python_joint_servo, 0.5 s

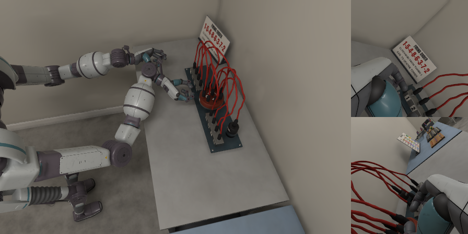R joints 72 -1 -44 76 -48 -107 163, 902 -60 945, 92 -30 -25, -34 -93 -14, 12, tips 24 35 133, 26 81 135, 9 54 93. L joints 49 36 -21 107 20 -38 110, 855 206 939, 60 -77 -24, -76 -63 13, 32, tips 24 -22 137, 24 -94 138, 9 -54 93. Torso joints 417. Base. Camera 491 -655 1835, 24 47 -85, 89 -46 0
right.servo_j([1.262, -0.019, -0.776, 1.329, -0.836, -1.864, 2.850])
right.gripper.move(0.012)
right.move_thumb(0.024, 0.035, 0.133)
right.move_index(0.026, 0.081, 0.135)
right.move_middle(0.009, 0.054, 0.093)
left.servo_j([0.860, 0.635, -0.369, 1.864, 0.349, -0.664, 1.922])
left.gripper.move(0.032)
left.move_thumb(0.024, -0.022, 0.137)
left.move_index(0.024, -0.094, 0.138)
left.move_middle(0.009, -0.054, 0.093)
torso.move(0.417)
base.move(0.000, 0.000, 0.000)

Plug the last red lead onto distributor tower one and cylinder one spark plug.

right.servo_j([1.126, -0.031, -0.812, 1.587, -0.985, -2.008, 2.736])
right.move_thumb(0.024, 0.036, 0.133)
right.move_index(0.025, 0.080, 0.135)
left.servo_j([0.854, 0.641, -0.366, 1.873, 0.352, -0.663, 1.923])
left.move_thumb(0.024, -0.022, 0.136)
left.move_index(0.023, -0.094, 0.138)
left.move_middle(0.009, -0.054, 0.092)
